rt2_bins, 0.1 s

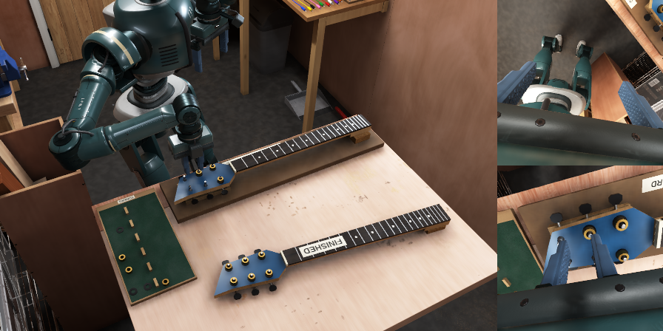R 386 -286 1054, 0 0 -100, 50 86 0, 29. L 284 -51 1245, 0 0 -100, 0 -100 0, 110. Base. Camera 1033 -986 2036, -38 58 -72, 83 56 0

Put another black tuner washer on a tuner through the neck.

0 125 117 128 128 128 144 180 128 128 128 128 128 128 0 128 128 128
